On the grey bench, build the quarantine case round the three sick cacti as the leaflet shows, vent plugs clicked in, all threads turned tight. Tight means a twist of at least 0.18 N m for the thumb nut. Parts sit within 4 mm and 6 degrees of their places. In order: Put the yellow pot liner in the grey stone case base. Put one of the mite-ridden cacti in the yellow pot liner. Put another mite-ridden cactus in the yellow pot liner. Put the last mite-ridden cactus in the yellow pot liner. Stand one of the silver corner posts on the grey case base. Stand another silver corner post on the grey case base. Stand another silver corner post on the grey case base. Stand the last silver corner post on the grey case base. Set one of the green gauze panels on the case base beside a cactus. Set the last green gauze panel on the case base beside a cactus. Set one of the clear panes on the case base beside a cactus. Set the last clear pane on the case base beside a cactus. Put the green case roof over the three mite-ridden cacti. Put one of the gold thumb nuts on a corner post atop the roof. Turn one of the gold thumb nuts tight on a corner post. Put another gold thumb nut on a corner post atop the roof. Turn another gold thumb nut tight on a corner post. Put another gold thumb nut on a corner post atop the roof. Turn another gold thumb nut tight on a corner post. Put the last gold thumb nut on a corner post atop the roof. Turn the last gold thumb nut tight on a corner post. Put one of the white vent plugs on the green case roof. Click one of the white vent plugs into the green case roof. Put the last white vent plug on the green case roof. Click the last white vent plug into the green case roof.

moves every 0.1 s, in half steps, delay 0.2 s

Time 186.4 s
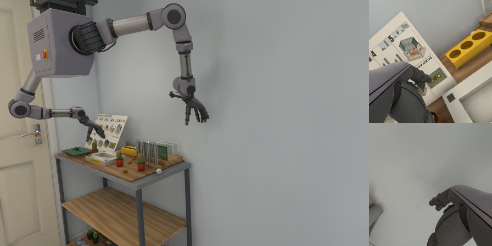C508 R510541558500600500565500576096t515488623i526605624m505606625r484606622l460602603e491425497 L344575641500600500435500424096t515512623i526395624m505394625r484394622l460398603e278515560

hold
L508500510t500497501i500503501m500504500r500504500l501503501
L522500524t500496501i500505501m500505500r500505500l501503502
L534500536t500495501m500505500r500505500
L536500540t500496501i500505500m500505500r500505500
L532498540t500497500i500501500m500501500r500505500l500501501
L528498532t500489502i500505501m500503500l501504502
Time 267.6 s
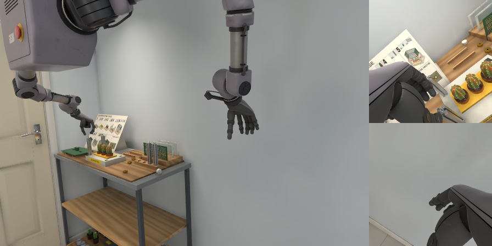C508 R547541466500600500566500575096t515488623i526605624m505606625r484606622l460602603e528425405 L338562626501600502432502426030t515475624i522431625m505430625r489460566l473462559e308488533

B503491500
B507477500
B510463500
B511458500
B509464501
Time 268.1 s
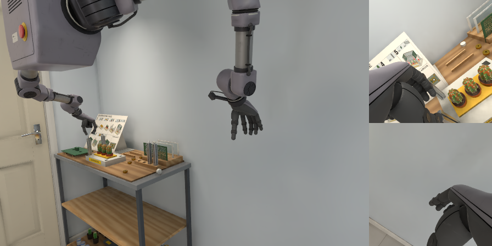C508 R553542464500600500566500575096t515488623i526605624m505606625r484606622l460602603e532425404 L343562624501600502432502426030t515475624i522431625m505430625r489460566l473462559e312488531

B506478501
hold
hold
hold
hold
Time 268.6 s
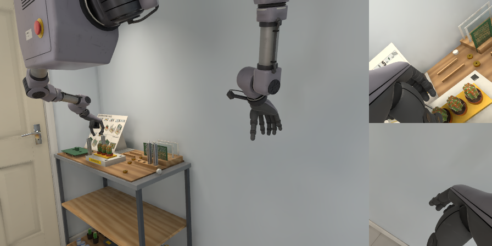C508 R565541458500600500565500576096t515488623i526605624m505606625r484606622l460602603e546425397 L356563618501600503432502426030t515475624i522431625m505430625r489460566l473462559e326488524

hold
hold
L530500486t500502500i500499500m500499500
L562500470
L584500459
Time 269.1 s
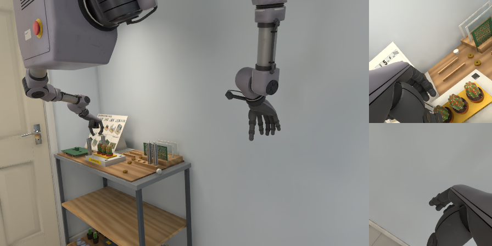C508 R565541458500600500566500576096t515488623i526605624m505606625r484606622l460602603e545425397 L356562618501600502433502426030t515475624i522431625m505430625r489460566l473462559e325488524

L594500457i500499500
L600498457498500500500
L598500455498498500500
L598498457
L600500455
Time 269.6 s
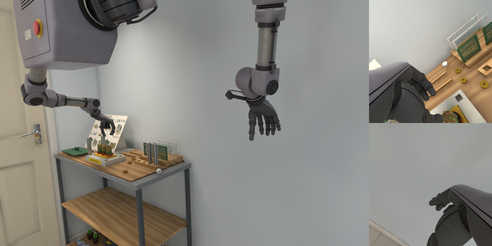C508 R565541458500600500566500576096t515488623i526605624m505606625r484606622l460602603e545425397 L379562607500600502433501426033t515477624i523429625m505429625r489460566l473462559e327496518

L600500455
L598500455498500500500
L598498455
L602498455
L600500455
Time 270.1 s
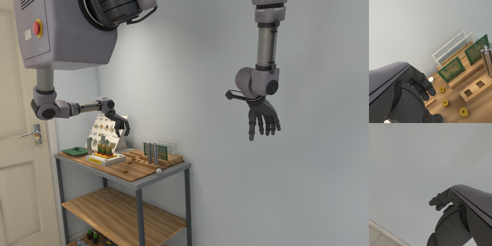C508 R565541458500600500566500576096t515488623i526605624m505606625r484606622l460602603e545425397 L406562595500600501433501425033t515477624i523429625m505429625r489460566l473462559e343512509

L598500455
L594498457498500500500
L590498459
L582500463
L564500470
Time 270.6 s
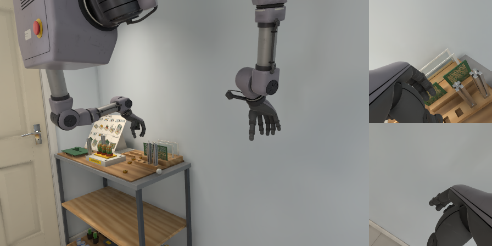C508 R565541458500600500566500576096t515488623i526605624m505606625r484606622l460602603e545425397 L432561583500600500433501425033t515477624i523429625m505429625r489460566l473462559e369523498

L536500484
hold
hold
L498500500
hold
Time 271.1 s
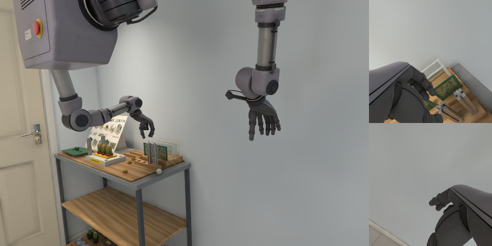C508 R565541458500600500566500576096t515488623i526605624m505606625r484606622l460602603e545425397 L443562577500600500433500425033t515477624i523429625m505429625r489460566l473462559e384525492

hold
hold
L498502498
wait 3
L508516510
L514534518
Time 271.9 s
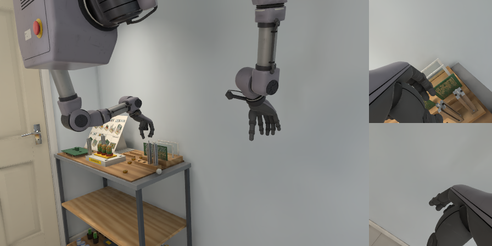C508 R565541458500600500566500576096t515488623i526605624m505606625r484606622l460602603e545425397 L443562577500600500433500425033t515477624i523429625m505429625r489460566l473462559e384525492

L512544514
L506548504
L500550498
L500548500
L500546500
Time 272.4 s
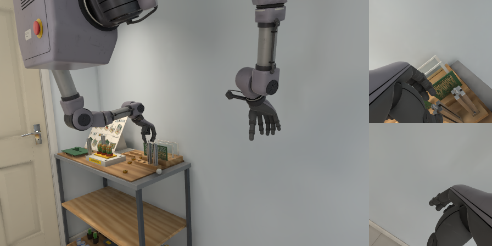C508 R565541458500600500566500576096t515488623i526605624m505606625r484606622l460602603e545425397 L445570580500600500433500425033t515477624i523429625m505429625r489460566l473462559e386525493

L500540500
L500524500
L500508500
hold
Lt500498500i500502500m500501500
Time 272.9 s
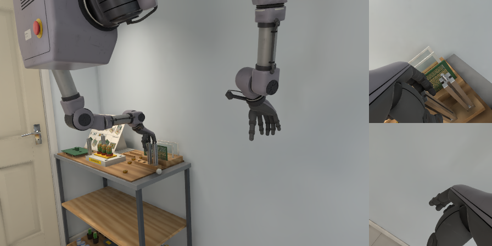C508 R565541458500600500566500576096t515488623i526605624m505606625r484606622l460602603e545425397 L445581580500600500433500425033t515477624i523429625m505429625r489460566l473462559e387524493

Lt500494500i499506500m500505500
Lt500491500i499509500m500508500
Li499506500m500510500
Li499506500m500504500
Lt500501500i500502500m500502500
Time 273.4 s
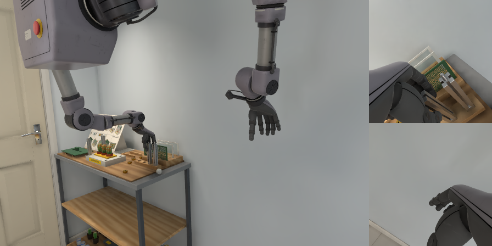C508 R565541458500600500566500576096t515488623i526605624m505606625r484606622l460602603e545425397 L445581580500600500433500425021t515471624i522436626m505435625r489460566l473462559e387524493

Lt501488496i499507498m500504498r500500499l500500499
Lt502476491i499511496m500510496r500500497l500500497
L500498500t503470487i499514494m500512494
L500480500t503473489r500500497
L500462500t504473489i499516494m500513494r500500497l500500498
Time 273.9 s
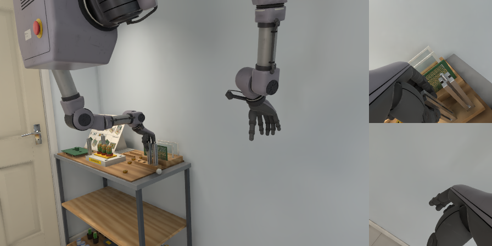C508 R565541458500600500566500576096t515488623i526605624m505606625r484606622l460602603e545425397 L445581580500600500433500425015t515468624i522438625m505438625r489460564l473462557e387525493

L500456502l500500498
L500462502r500500497l500500498
L500476500t504474490i499515495r500499497l500499498
Lt503475490i499514495m500512495l500499498
Lt503476491m500511495r500499498l500499498
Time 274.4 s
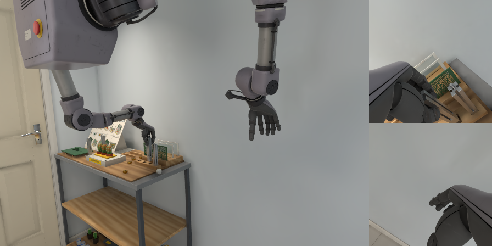C508 R565541458500600500566500576096t515488623i526605624m505606625r484606622l460602603e545425397 L445572580501600500433501425014t515467624i522438625m505439625r489460560l473462554e386525493

Lt503477492i499513496r500499498l500499498
Lt503478492m500510496
Lt503479492i499512496r500499499
Lt503480493r500499499l500499499
L502498502t503481493m500509496
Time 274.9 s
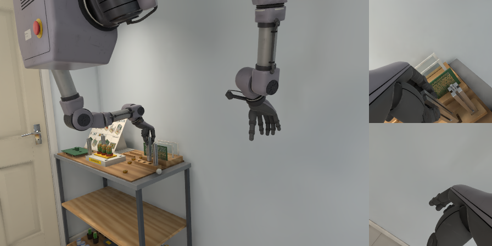C508 R565541458500600500566500576096t515488623i526605624m505606625r484606622l460602603e545425397 L445572580500600500433500425014t515468624i522438626m505438625r488458556l472460552e386525493

Li499511496
Lt502481494
L500500500
hold
L488496508t503480493
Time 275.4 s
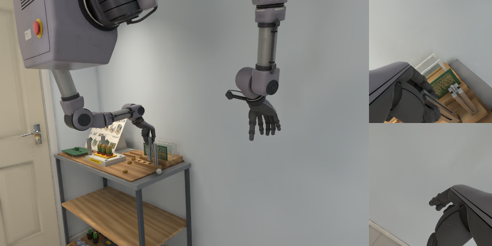C508 R565541458500600500566500576096t515488623i526605624m505606625r484606622l460602603e545425397 L445572580500600500433500425015t515468624i522438625m505439625r488457556l472459551e386525493

L468492522
L444488536
L430484546
L422486549
L420488551502500498500
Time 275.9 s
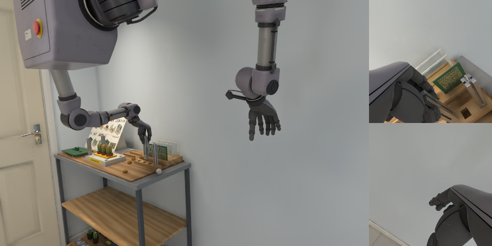C508 R565541458500600500565500576096t515488623i526605624m505606625r484606622l460602603e545425397 L437570585500600500433500425015t515468624i522438625m505439625r488457556l472459551e380524497

L418492551
L418496553
L420500553
L418500553
L420500551502500500500
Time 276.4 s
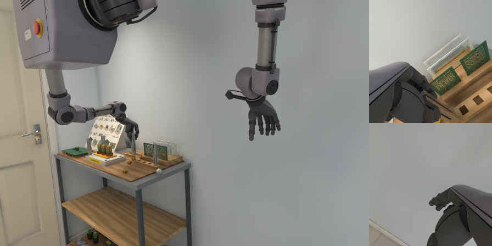C508 R565541458500600500565500576096t515488623i526605624m505606625r484606622l460602603e545425397 L415568599501600501433501425015t515468624i522438625m505439625r488457556l472459551e362519508

L426500548
L436502542
L446500534500500498500
L466500522
hold
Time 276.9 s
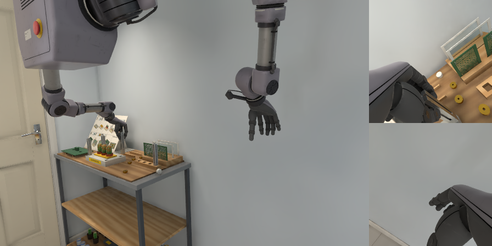C508 R565541458500600500566500576096t515488623i526605624m505606625r484606622l460602603e545425397 L396569611502600502433502426015t515468624i522438625m505439625r488457556l472459551e350510518

hold
hold
hold
L498508500
L496514498
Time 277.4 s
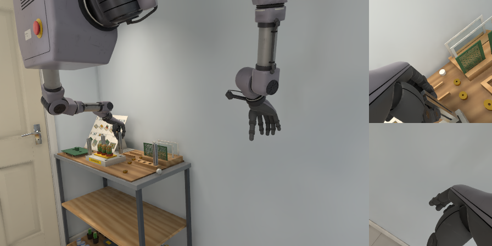C508 R565541458500600500566500576096t515488623i526605624m505606625r484606622l460602603e545425397 L393569613502600502433503426014t515468624i522438625m505439625r488457556l472459551e348508520

L498516498
L500514500
L500510500
L500506500
L500504500
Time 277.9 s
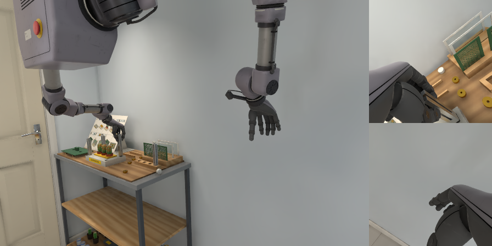C508 R565541458500600500566500576096t515488623i526605624m505606625r484606622l460602603e545425397 L393573613502600501433503426015t515468624i522438625m505439625r488457556l472459551e349508520

L502504500
L500506500
L500508500
hold
hold
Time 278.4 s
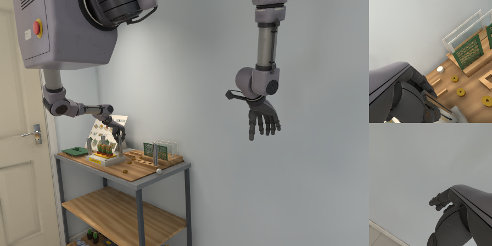C508 R565541458500600500566500576096t515488623i526605624m505606625r484606622l460602603e545425397 L392574613502600502433503426014t515468624i522438625m505439625r488457556l472459551e350509520

hold
L500510502500502502500
L502522502
L504528500
L502524500498500502500t502485495i499509497m500507497
L500516502t500495499i500503499m500502499
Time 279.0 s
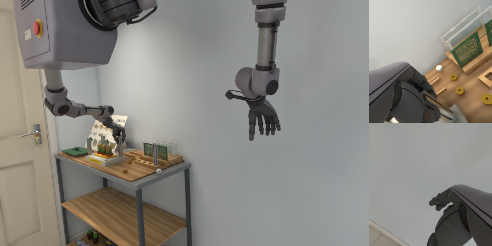C508 R565541458500600500566500576096t515488623i526605624m505606625r484606622l460602603e545425397 L393577613502600501433502426014t515468624i522438625m505439625r488457556l472459551e353509520

Lt500501500i500499500m500499500
hold
Lt500501500i500499500m500499500
Li500499500m500499500
L500500498t500503500i500497500m500497500
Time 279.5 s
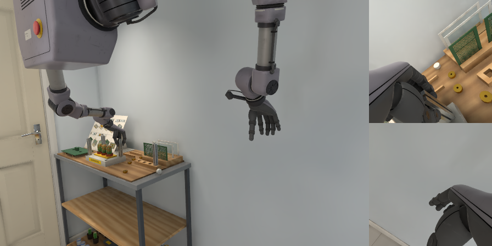C508 R565541458500600500566500576096t515488623i526605624m505606625r484606622l460602603e545425397 L393580613501600501433501426018t515470624i522437626m505437625r488457556l472459551e356510521

Lt500506500i501494500m500494500r500501503l500501502
Lr500502506l501502505
Lt500503500r500502507l501503505
Lr500502506l501502506
Lr500501505
L500494500l500500503
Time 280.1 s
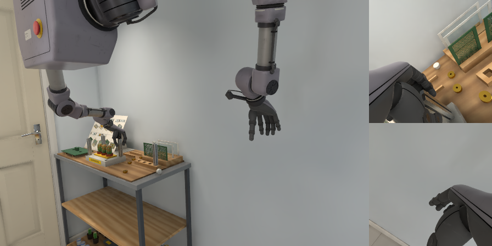C508 R565541458500600500566500576096t515488623i526605624m505606625r484606622l460602603e545425397 L393581613501600501433501426030t515476624i522431626m505431625r488459561l473462555e355510521

L500470500
L500442500
L502424498
L512422492t500502500i500499500m500498500
L538446472
